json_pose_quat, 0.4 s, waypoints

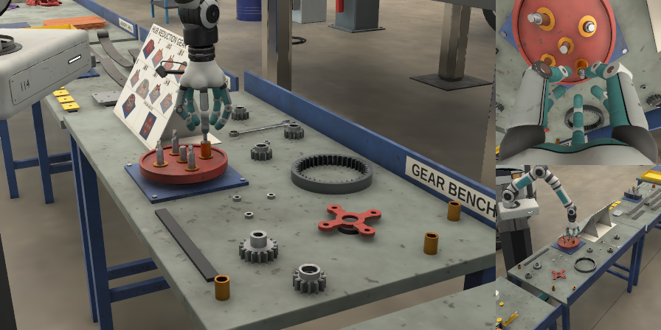R 316 464 128, 0 0 -100, 84 54 0, 46, tips 0 -31 147, 29 -10 146, 18 25 146, -18 25 147, -30 -10 147. Base. Camera 652 -925 584, -16 92 -37, 99 16 -2
{"arm": {"position": [0.316, 0.464, 0.128], "rotation": [0.000, -0.481, -0.876, -0.002], "gripper": 0.046, "thumb": [0.000, -0.031, 0.147], "index": [0.029, -0.010, 0.146], "middle": [0.018, 0.025, 0.146], "ring": [-0.018, 0.025, 0.147], "little": [-0.030, -0.010, 0.147]}, "base": [0.000, 0.000, 0.000]}

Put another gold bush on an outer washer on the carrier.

{"arm": {"position": [0.336, 0.406, 0.158], "rotation": [0.000, -0.482, -0.876, 0.000], "gripper": 0.045, "thumb": [0.000, -0.032, 0.146], "index": [0.028, -0.009, 0.146], "middle": [0.018, 0.024, 0.146], "little": [-0.029, -0.010, 0.146]}}
